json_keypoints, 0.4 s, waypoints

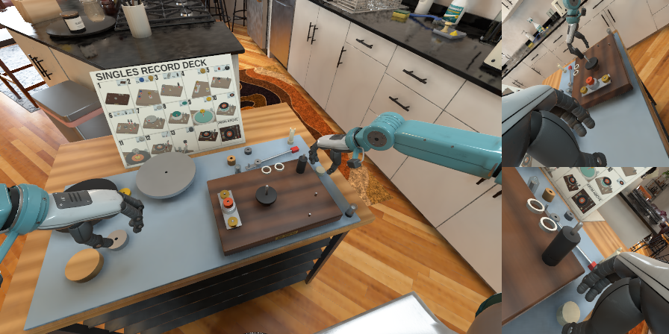R 514 -376 48, 0 0 -100, 94 34 0, 42, tips 15 18 125, 24 76 125, 6 75 125. L 387 151 173, 1 0 -100, -42 91 0, 34, tips 15 -22 124, 24 -71 125, 6 -71 125. Base. Head -18 49. Camera 143 -24 561, 63 -20 -75, -30 -95 0
{"right": {"points": [513.4, -376.2, 168.4, 484.2, -386.9, 48.4, 542.8, -365.6, 48.4], "thumb": [15.4, 18.0, 124.7], "index": [23.8, 75.6, 125.3], "middle": [6.0, 75.2, 125.2]}, "left": {"points": [386.1, 150.7, 292.6, 375.7, 175.6, 172.6, 398.5, 126.7, 172.6], "thumb": [15.2, -22.5, 123.9], "index": [24.3, -71.5, 125.1], "middle": [6.2, -71.3, 125.1]}, "base": [0.0, 0.0, 0.000], "head": [-0.310, 0.848]}

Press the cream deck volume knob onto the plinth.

{"right": {"points": [514.3, -376.4, 162.1, 483.8, -386.9, 42.3, 542.9, -365.5, 41.9], "thumb": [15.5, 17.2, 124.6], "index": [24.0, 75.2, 125.5], "middle": [6.0, 74.9, 125.7]}, "left": {"points": [386.1, 150.8, 292.5, 375.6, 175.7, 172.5, 398.5, 126.7, 172.5], "thumb": [15.4, -22.3, 123.9]}, "base": [0.0, 0.1, 0.000]}
